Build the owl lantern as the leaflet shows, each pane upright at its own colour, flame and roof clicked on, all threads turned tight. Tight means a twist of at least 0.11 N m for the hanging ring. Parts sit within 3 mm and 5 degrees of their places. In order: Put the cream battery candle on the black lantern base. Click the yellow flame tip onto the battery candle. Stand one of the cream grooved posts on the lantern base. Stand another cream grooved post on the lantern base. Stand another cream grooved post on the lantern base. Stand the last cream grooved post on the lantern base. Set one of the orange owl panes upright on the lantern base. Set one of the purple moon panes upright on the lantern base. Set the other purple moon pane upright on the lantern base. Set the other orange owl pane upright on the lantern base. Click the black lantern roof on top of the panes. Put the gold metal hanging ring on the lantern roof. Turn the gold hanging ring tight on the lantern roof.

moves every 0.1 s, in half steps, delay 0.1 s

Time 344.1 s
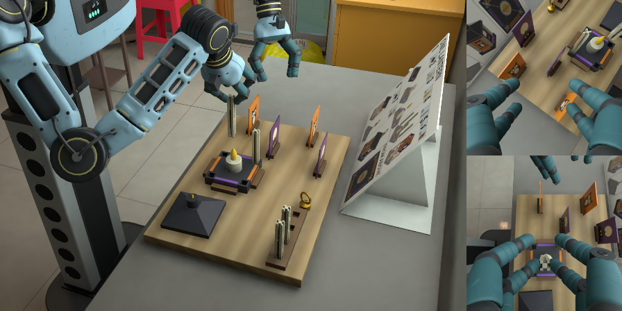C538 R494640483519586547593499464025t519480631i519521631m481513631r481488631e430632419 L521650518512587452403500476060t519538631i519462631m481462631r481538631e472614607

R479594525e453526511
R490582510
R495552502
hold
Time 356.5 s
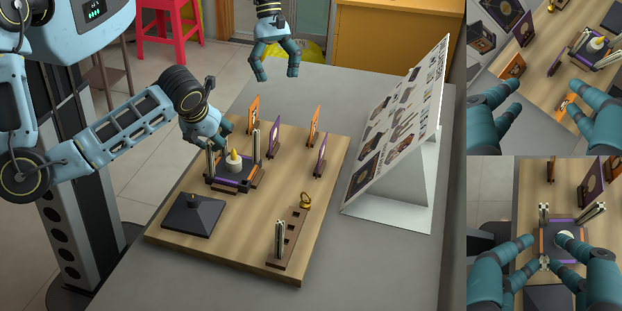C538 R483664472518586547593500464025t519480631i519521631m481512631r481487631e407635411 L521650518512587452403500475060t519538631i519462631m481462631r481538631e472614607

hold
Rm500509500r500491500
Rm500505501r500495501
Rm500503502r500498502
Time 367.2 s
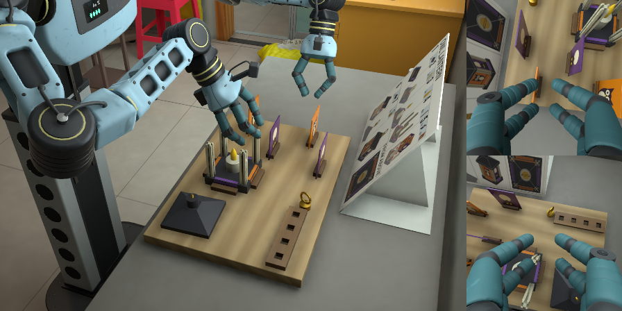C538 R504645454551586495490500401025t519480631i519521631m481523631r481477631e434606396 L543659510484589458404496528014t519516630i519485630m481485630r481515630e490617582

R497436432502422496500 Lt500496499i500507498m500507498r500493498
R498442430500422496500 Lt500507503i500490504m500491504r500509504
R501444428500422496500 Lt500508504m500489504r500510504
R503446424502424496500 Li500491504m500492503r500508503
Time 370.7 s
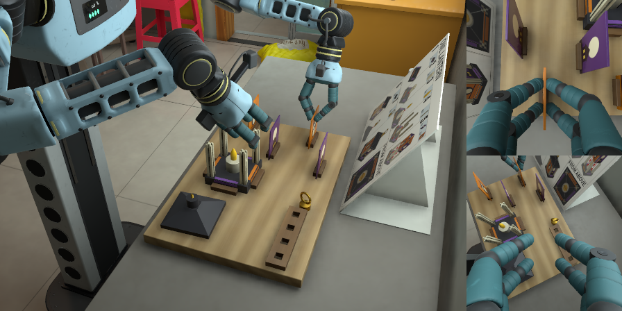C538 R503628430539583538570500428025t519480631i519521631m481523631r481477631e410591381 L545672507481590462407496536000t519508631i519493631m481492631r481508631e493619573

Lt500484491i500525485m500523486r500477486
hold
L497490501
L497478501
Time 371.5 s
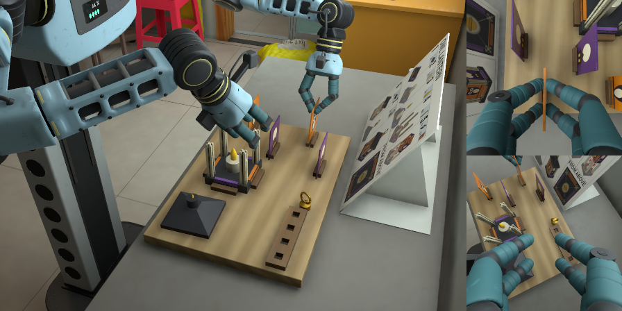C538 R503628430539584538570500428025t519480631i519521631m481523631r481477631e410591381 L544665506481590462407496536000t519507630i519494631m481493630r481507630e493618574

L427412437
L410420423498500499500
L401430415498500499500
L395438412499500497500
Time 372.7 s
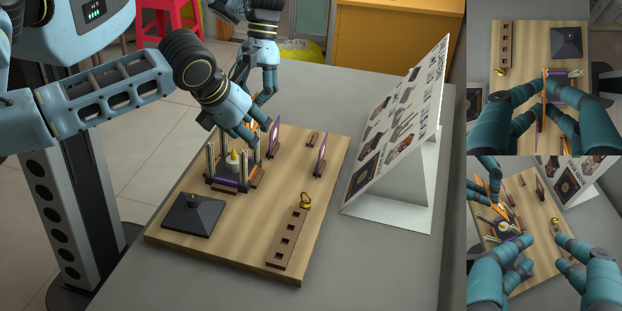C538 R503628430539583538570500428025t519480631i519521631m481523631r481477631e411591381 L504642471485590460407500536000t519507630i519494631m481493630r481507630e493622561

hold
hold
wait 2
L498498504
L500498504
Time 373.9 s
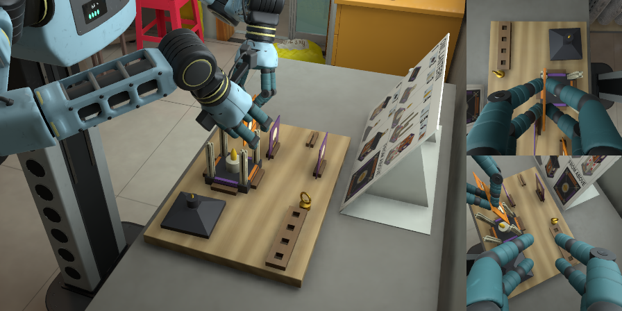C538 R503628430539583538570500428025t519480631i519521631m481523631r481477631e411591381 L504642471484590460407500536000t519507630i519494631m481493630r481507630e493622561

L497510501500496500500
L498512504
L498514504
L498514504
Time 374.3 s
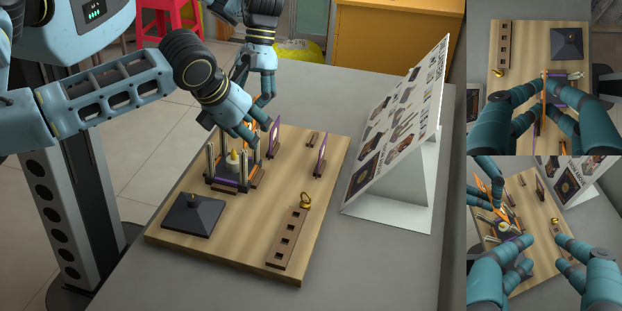C538 R503628430539583538570500428025t519480631i519521631m481523631r481477631e411591381 L504644471485590460406500534000t519507630i519494631m481493630r481507630e492622562

L499514502
L499512502
hold
hold
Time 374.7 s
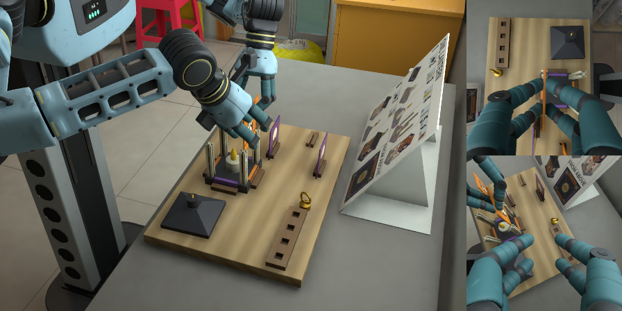C538 R503628430539583538570500428025t519480631i519521631m481523631r481477631e411591381 L504646471485590460406500534000t519507630i519494631m481493630r481507630e491623562

hold
Lt500486493i500524486m500523486
L497508501
L497522501
L498546504
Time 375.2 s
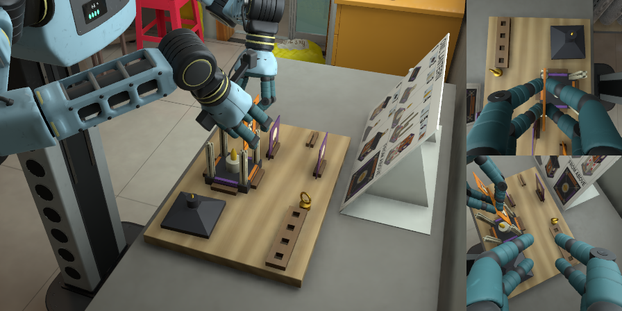C538 R503628430539583538570500428025t519480631i519521631m481523631r481477631e411591381 L504647471485590460406500534000t519507630i519494631m481493630r481507630e491623562

L498568504
L498582504e475524509
L498586504
L498572504499500497500
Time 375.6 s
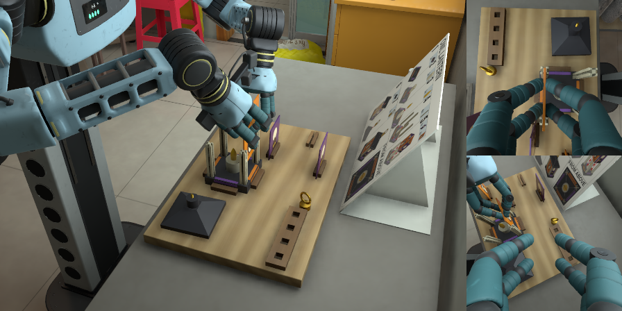C538 R503628430539583538570500428025t519480631i519521631m481523631r481477631e411591381 L504658471485590460406499534000t519507630i519494631m481493630r481507630e489626564

L498552504
L499528502
L499512502
hold
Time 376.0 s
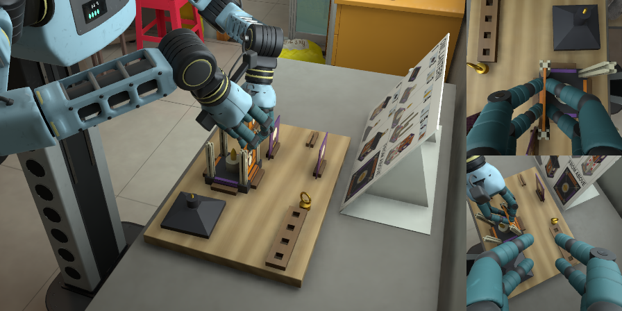C538 R503628430539583538570500428025t519480631i519521631m481523631r481477631e411591381 L504666471486590460406500534000t519507630i519494631m481493630r481507630e486628565

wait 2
Lt500489495i500519490m500518490r500482490
Lt500496498i500507497m500506497r500494497
Lt500501500i500499500m500499500r500501500
Lt500503500i500497500m500497500r500503500
Lt500505500i500495500m500495500r500505500
Lt500507500i500492500m500493500r500507500
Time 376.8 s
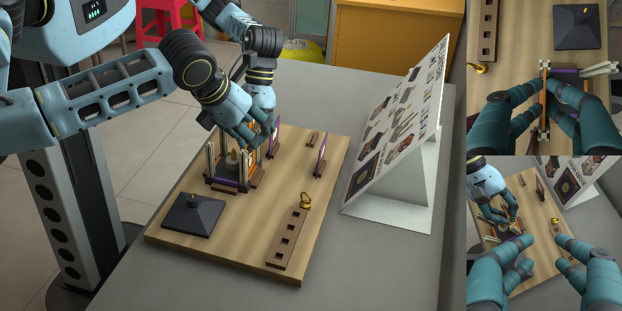C538 R503628430539583538570500428025t519480631i519521631m481523631r481477631e411591381 L504667471486590460406501534001t519509630i519492631m481491631r481509631e486628565

Lt500505500
Li500496500
Lt500501501
hold
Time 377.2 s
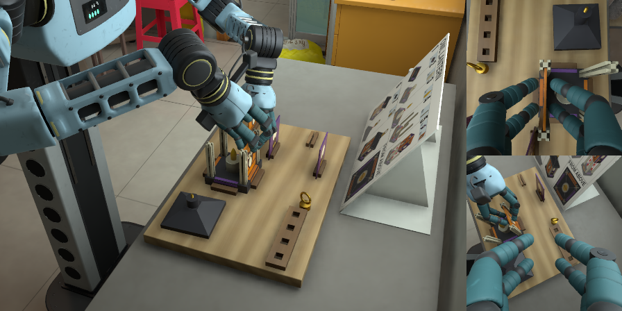C538 R503628430539583538570500428025t519480631i519521631m481523631r481477631e411591381 L504667471486590460406501534014t519515630i519485631m481485631r481515631e486628565

hold
L499482502
L499464502
L503446504
L511438506502502501500
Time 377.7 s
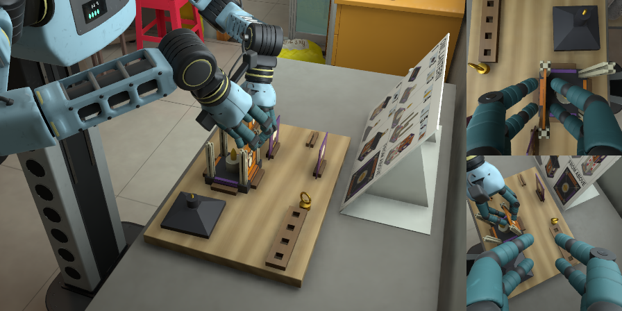C538 R503628430539583538570500428025t519480631i519521631m481523631r481477631e411591381 L504665471486590460406501534015t519516631i519485631m481484631r481516631e486628565

L540442511
L571452516504502502500e530470482
L601468524506500501500e532466479
L619480529506500501500e535462474
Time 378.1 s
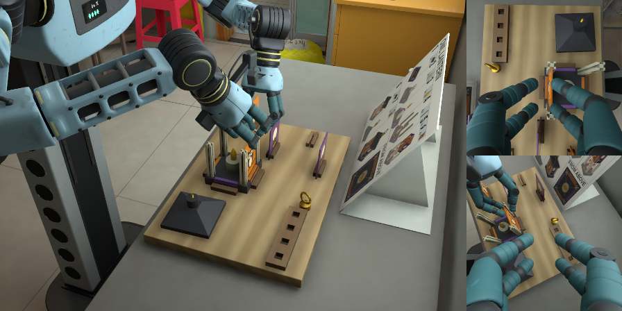C538 R503628430540583538570500428025t519480631i519521631m481523631r481477631e411591381 L511655473485591461406500535015t519516631i519485631m481484631r481516631e492623563

L629492530506500501500e535456469
L629502530506502501500e535454462
L626518529
L614532524505500498500
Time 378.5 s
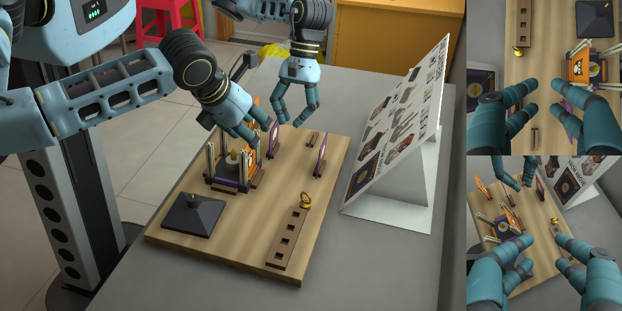C538 R503628430540583538570500428025t519480631i519521631m481523631r481477631e410591381 L529654477483592464407497536015t519516631i519485631m481484631r481516631e496617559

L584542517
L551542510504500497500
L524532506
hold
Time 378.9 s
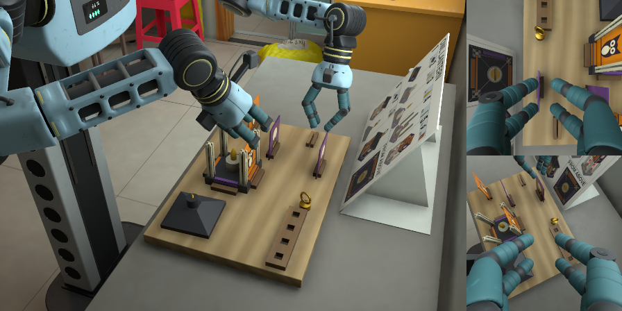C538 R503628430539584538570500428025t519480631i519521631m481523631r481477631e410591381 L545660479482592466407495536015t519516631i519485631m481484631r481516631e499612552

hold
hold
hold
hold
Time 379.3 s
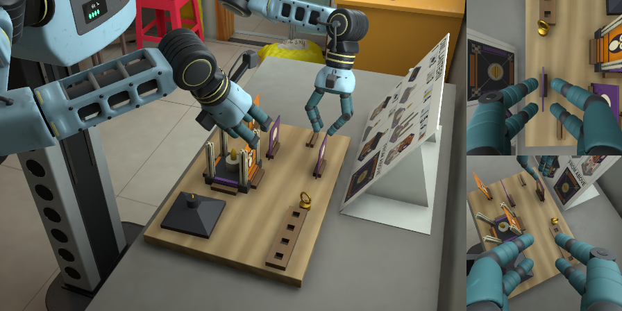C538 R503628430539583538570500428025t519480631i519521631m481523631r481477631e410591381 L546662480483593467407496536015t519516631i519485631m481484631r481516631e499611551

L498508499
L496518498
L496538495
L494550494502498501500
L496550495
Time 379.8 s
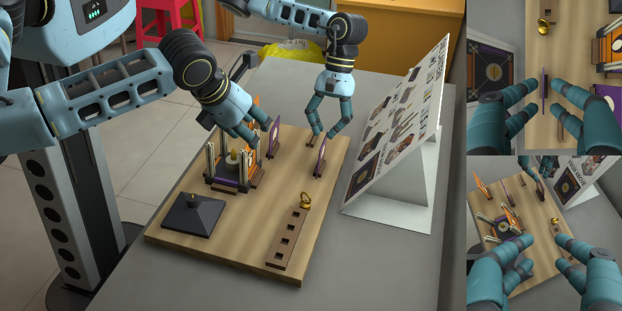C538 R503628430539583538570500428025t519480631i519521631m481523631r481477631e410591381 L546665479483593467407496536015t519516631i519485631m481484631r481516631e499612550

L495540497
L496524498
hold
hold
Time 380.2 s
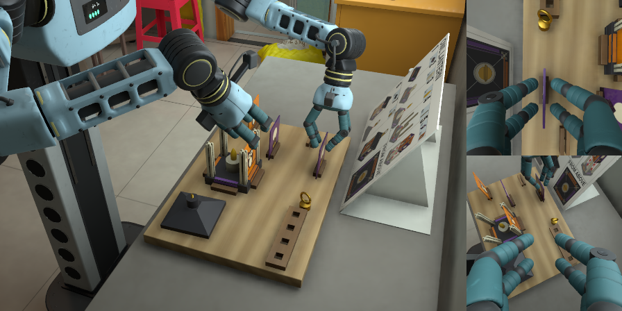C538 R503628430539583538570500428025t519480631i519521631m481523631r481477631e410591381 L546672478483593468407495535015t519516631i519485631m481484631r481516631e498613547

hold
hold
Lt500494500i500505500m500504501r500496501
hold
Lt500494499i500505500m500504500r500496500
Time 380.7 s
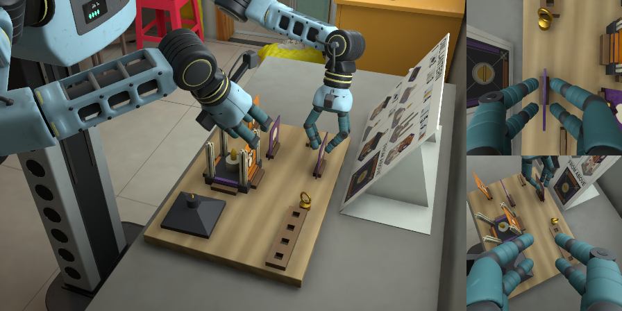C538 R503628430539583538570500428025t519480631i519521631m481523631r481477631e410591381 L546672478483593467407495535010t519513632i519487631m481486631r481514631e498613547

Lt500494500i500505500m500506500r500495500
Lt500494500i500505500m500506500r500494500
Li500505500
L498494504t500500499i500500499m500501500r500495500
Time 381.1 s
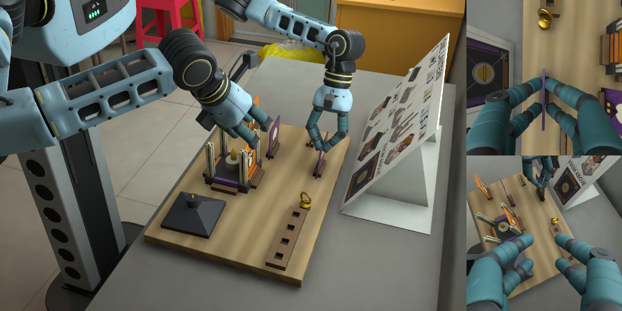C538 R503628430539583538570500428025t519480631i519521631m481523631r481477631e410591381 L546672478483593467407495535000t519507632i519491632m481491632r481509631e498613547

L498486504t500495497i500507496m500507496r500495497
L497466501498498499500t500488494i500517491m500517491r500486492
L495440502498492499500t500483491i500525486m500525485r500478486
L480416498500476500500t500483491i500525486m500525485r500477486e499506534
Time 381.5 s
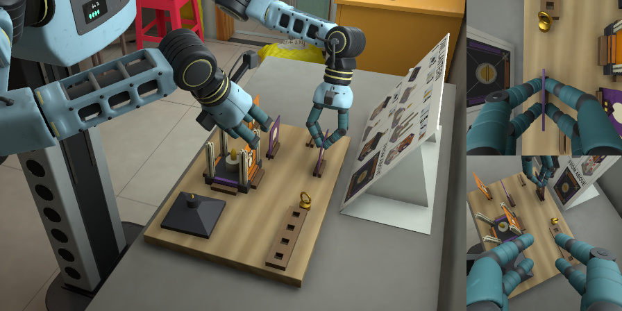C538 R503628430539583538570500428025t519480631i519521631m481523631r481477631e410591381 L546668478484593467406496534000t519506631i519492631m481493631r481506630e498613549

L454398493501452498500m500524486
L427396487501432498500
L407404483499418497500
L395418479498412499500
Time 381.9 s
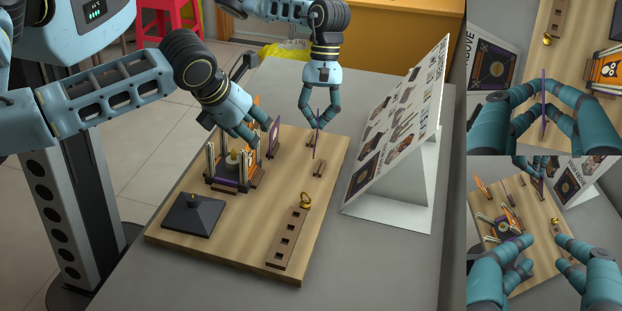C538 R503628430539583538570500428025t519480631i519521631m481523631r481477631e410591381 L539654476495593465400497509000t519505631i519492631m481493630r481506630e497615556

L390432476497410501500e474534506
L387442474499410502500e476530482
L386450471500410500500e490514469
L380458470500410500500e507492458
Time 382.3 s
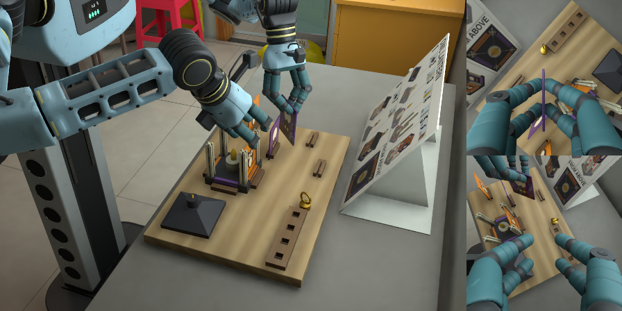C538 R503628430539583538570500428025t519480631i519521631m481523631r481477631e410591381 L522643473513593466408498460000t519505631i519492631m481493630r481506630e494621559

L375466470501408498500e518474443
L372478471500412500500e519466428
L372492471500416500500e514462416
L391512474502430501500e509466422
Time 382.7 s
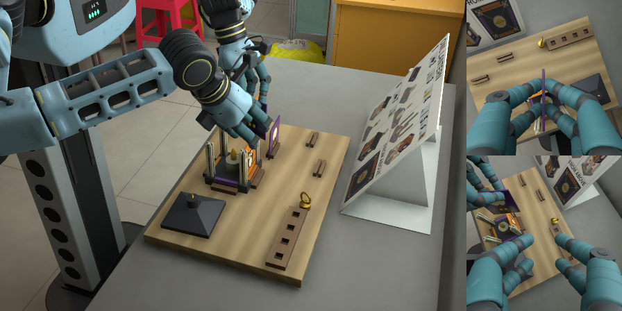C538 R503628430539583538570500428025t519480631i519521631m481523631r481477631e411591381 L502638468528593477439499421000t519505631i519492631m481493630r481506630e495618552

L425528483503450499500e506472444
L458530493502470501500e505482471
L482520499e504490489
hold
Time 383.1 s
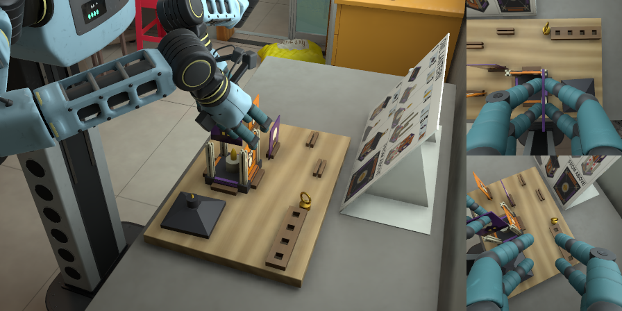C538 R503628430539583538570500428025t519480631i519521631m481523631r481477631e411591381 L491642465534593486463500407000t519505631i519492631m481493630r481506630e496614542

L496502503500498500500
hold
hold
L499500502
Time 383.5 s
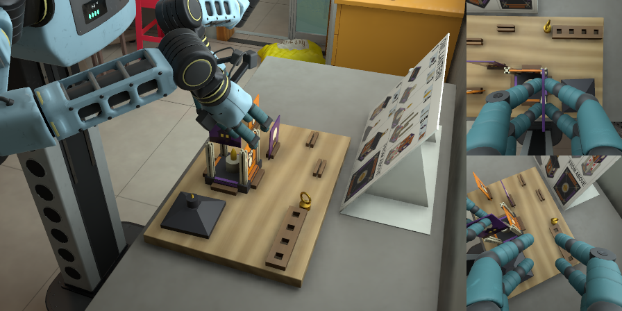C538 R503628430539583538570500428025t519480631i519521631m481523631r481477631e411591381 L490643465534593487465500406000t519505631i519492631m481493630r481506630e496613541

L499502502501502498500
L501506503504504497500e506486497
L499510502e510482499
L499512502e509484500
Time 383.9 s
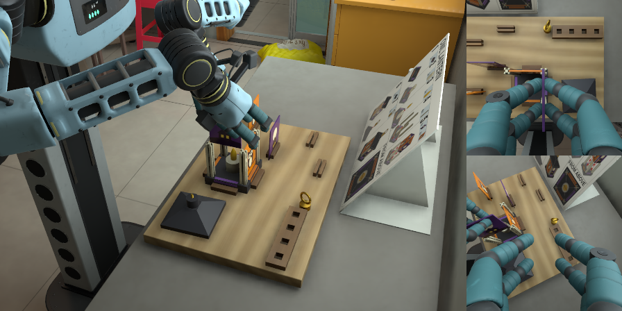C538 R503628430539583538570500428025t519480631i519521631m481523631r481477631e411591381 L490643465535593488464501407000t519505631i519492631m481493630r481506630e496613541

L499514502e508488502
L500514504e507490504
L500514504e507490504
L498512504
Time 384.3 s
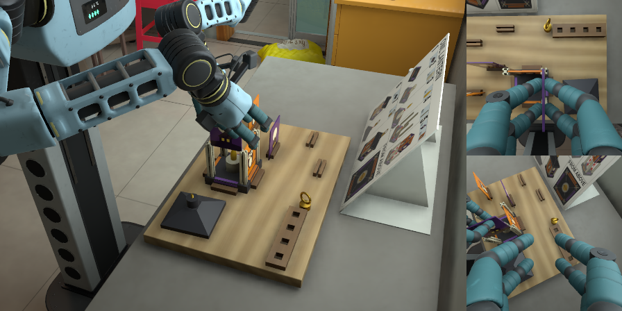C538 R503628430539583538570500428025t519480631i519521631m481523631r481477631e411591381 L490646465535593488463502407000t519505631i519492631m481493630r481506630e498611541

hold
hold
hold
L499500502
L499508502
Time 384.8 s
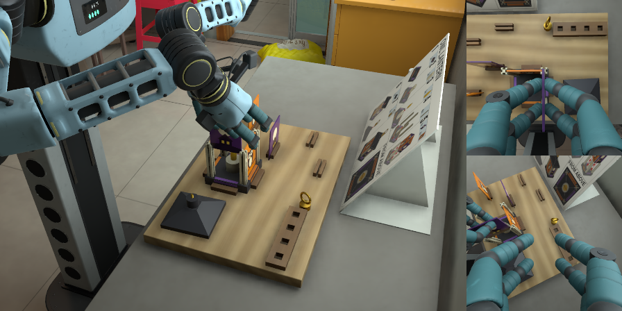C538 R503628430539583538570500428025t519480631i519521631m481523631r481477631e411591381 L490647465535593488463502407000t519505631i519492631m481493630r481506630e498610542

L499522502e504492502
L498544504e509484505
L498566504e511480504
L500582504e504494505
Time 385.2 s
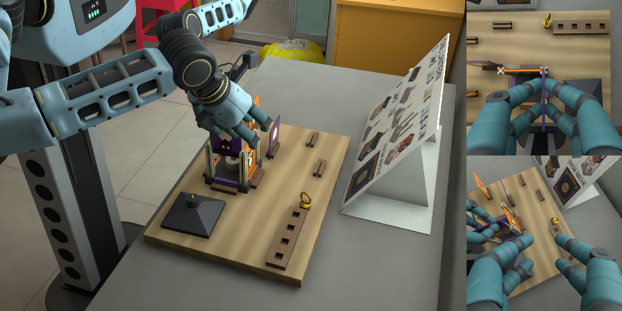C538 R503628430540583538570500428025t519480631i519521631m481523631r481477631e411591381 L490651465535593488463502407000t519505631i519492631m481493630r481506630e499609542

L500584504
L500572504
L498552504
L498528504
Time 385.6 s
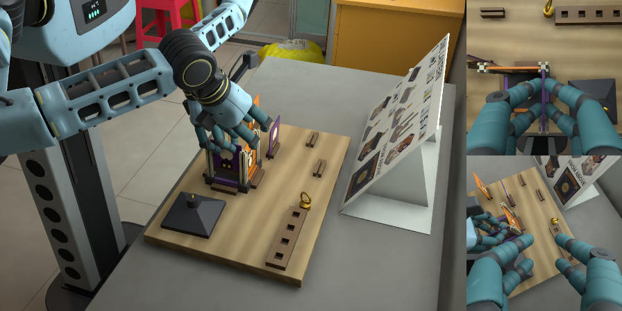C538 R503628430539583538570500428025t519480631i519521631m481523631r481477631e411591381 L491665465535593488463502407000t519505631i519492631m481493630r481506630e499609543

hold
L498504504
hold
hold
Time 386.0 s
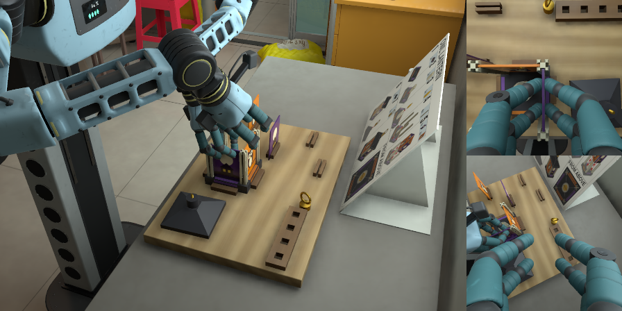C538 R503628430539583538570500428025t519480631i519521631m481523631r481477631e411591381 L490667465535593488463502407000t519505631i519492631m481493630r481506630e498611543

hold
Lt500492496i500513494m500513494r500488494
Lt500501500i500501500m500499500r500499500
Lt500502500i500498500m500498500r500502500
Lt500504500i500496500m500496500r500504500
Lt500508500i500492500m500493500r500508500
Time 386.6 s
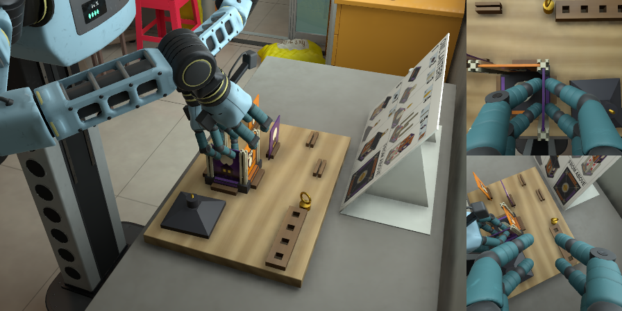C538 R503628430540583538570500428025t519480631i519521631m481523631r481477631e411591381 L490667465535593488463502407002t519508631i519490631m481490631r481509631e498611543

Lt500508500i500492500m500493500r500508500
Li500496500m500496500r500505500
Lt500502500
hold
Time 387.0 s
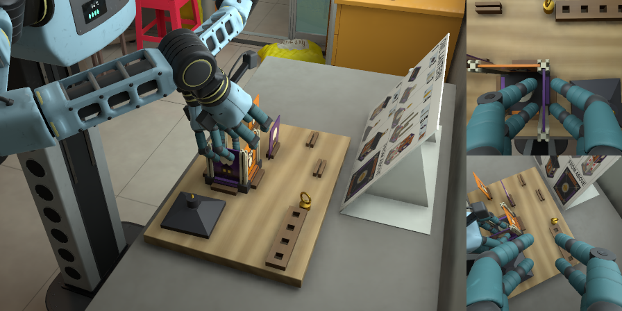C538 R503628430539583538570500428025t519480631i519521631m481523631r481477631e411591381 L490667465535593488463502407016t519516631i519484631m481485631r481515631e498611543

hold
L499478502
L499456502
L499428502
L502414505500504500500
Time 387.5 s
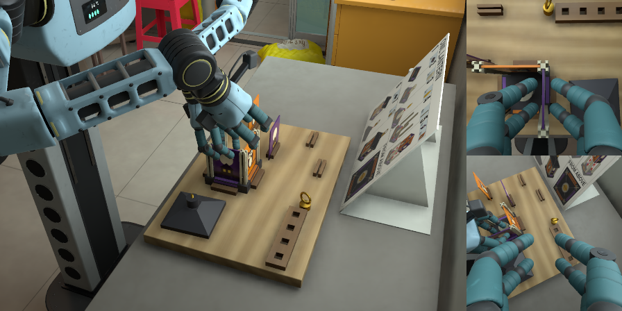C538 R503628430539583538570500428025t519480631i519521631m481523631r481477631e411591381 L490665465535593488463502407015t519516631i519484631m481485631r481515631e499610543

L515424522500522500500
L531448540500542500500
L547474556499562502500
L556492568499576502500
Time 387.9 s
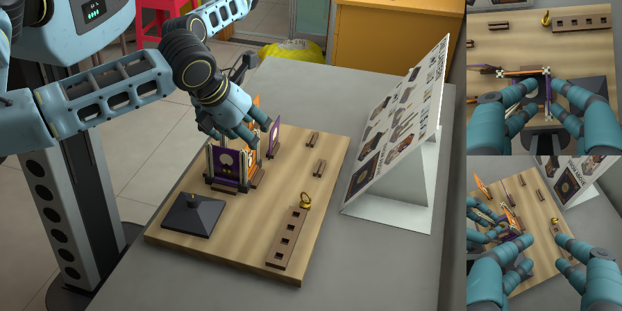C538 R503628430540583539570500428025t519480631i519521631m481523631r481477631e411591381 L492653467533593484454501411015t519516631i519484631m481485631r481515631e502604547

L559502571500584504500
L558508569500588504500
L555510565500590504500
L555512565498590504500
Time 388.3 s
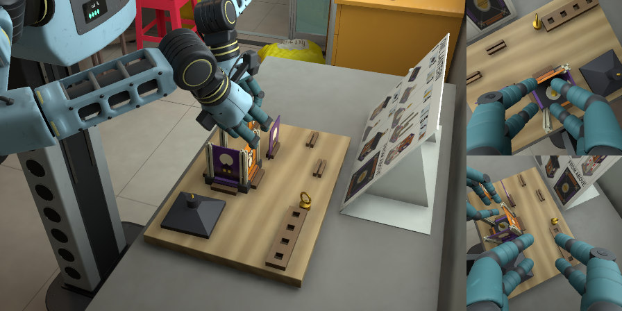C538 R503628430540583538570500428025t519480631i519521631m481523631r481477631e410591381 L501652477521594472420500440015t519516631i519484631m481485631r481515631e505598568

L556516563498590504500
L558518564500590504500
L560524565501588503500
L558528564501586503500
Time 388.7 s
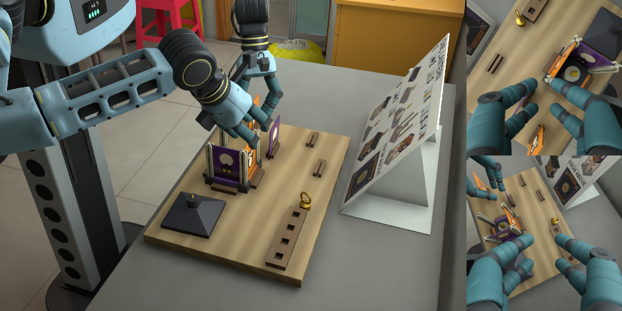C538 R503628430540583538570500428025t519480631i519521631m481523631r481477631e410591381 L510655487503594466401498486015t519516631i519484631m481485631r481515631e502594582

L548532554501574503500
L535532540500556500500
L520524522500534500500
L508514511
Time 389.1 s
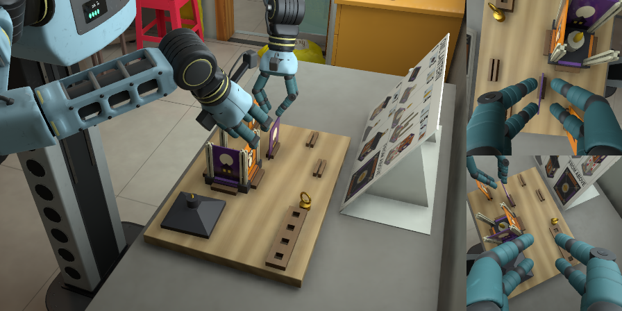C538 R503628430539583538570500428025t519480631i519521631m481523631r481477631e410591381 L519660496487594468404496528015t519516631i519484631m481485631r481515631e501594585

hold
hold
hold
hold
L498508499
